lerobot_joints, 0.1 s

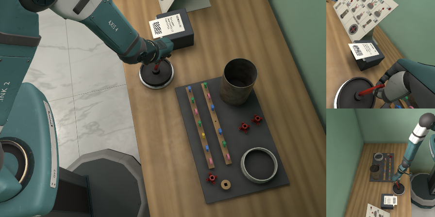R joints -36 47 119 -18 11, 449 308 111, -12 6 -99, 89 45 -8, 0, tips 15 39 124, 16 57 125, 7 45 63. Torso joints 791. Base. Camera 418 -187 945, 1 36 -93, 97 -22 -8
{"j1.pos": -35.9, "j2.pos": 46.6, "j3.pos": 119.3, "j4.pos": -18.5, "j5.pos": 11.4, "grip.pos": 0, "thumb_x.pos": 15.4, "thumb_y.pos": 38.8, "thumb_z.pos": 123.6, "index_x.pos": 16.0, "index_y.pos": 56.9, "index_z.pos": 124.6, "middle_x.pos": 6.8, "middle_y.pos": 44.8, "middle_z.pos": 62.9, "t1.pos": 790.6, "forward.pos": 0.0, "left.pos": 0.0, "turn_left.pos": 0.0}

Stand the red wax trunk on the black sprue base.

{"j1.pos": -36.6, "j2.pos": 46.5, "j3.pos": 121.5, "j4.pos": -23.1, "j5.pos": 12.2, "grip.pos": 0, "thumb_x.pos": 16.2, "thumb_y.pos": 47.3, "thumb_z.pos": 120.6, "index_x.pos": 17.5, "index_y.pos": 49.7, "index_z.pos": 122.1, "middle_x.pos": 6.7, "middle_y.pos": 44.9, "middle_z.pos": 62.9, "t1.pos": 790.6, "forward.pos": -0.1, "left.pos": 0.0, "turn_left.pos": 0.0}
